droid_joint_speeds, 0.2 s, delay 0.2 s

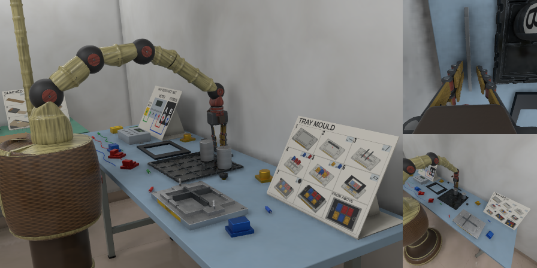R joints -8 57 19 51 0 53 91, 801 106 824, 0 0 -100, -99 -11 0, 30. Torso joints 252. Base. Camera -10 -1777 1376, 35 91 -23, 93 -37 -7

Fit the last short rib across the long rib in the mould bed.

[0.00, 0.00, 0.00, 0.00, 0.00, 0.01, 0.00, 1.00, 0.000, 0.000, 0.000, 0.00]
